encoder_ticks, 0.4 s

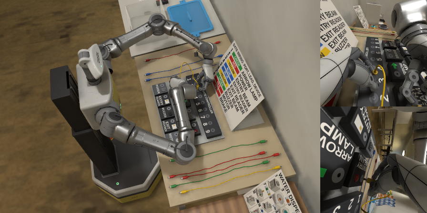R joints 59 45 -56 126 95 -43 -86, 510 78 897, 44 68 -59, -84 54 -1, 1, tips 18 40 122, 18 64 125, 7 49 68, -11 47 60. L joints 86 40 -80 77 142 -66 -20, 600 5 890, -63 -11 -77, -25 97 6, 0, tips 18 -39 122, 19 -64 123, 7 -48 68, -11 -47 60. Torso joints 605. Base. Camera 315 -1079 2399, 2 56 -83, 97 -22 -13
2717,2559,1408,3479,3123,1564,1067,1,18,40,122,18,64,125,7,49,68,-11,47,60,3027,2503,1141,2929,3665,1300,1820,0,18,-39,122,19,-64,123,7,-48,68,-11,-47,60,605,0,0,2048

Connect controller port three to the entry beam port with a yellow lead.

2666,2565,1416,3495,3098,1610,1005,0,20,51,117,21,52,119,7,49,68,-11,47,59,3025,2506,1135,2938,3652,1310,1819,0,19,-61,112,24,-42,110,7,-48,68,-11,-46,60,605,0,0,2048
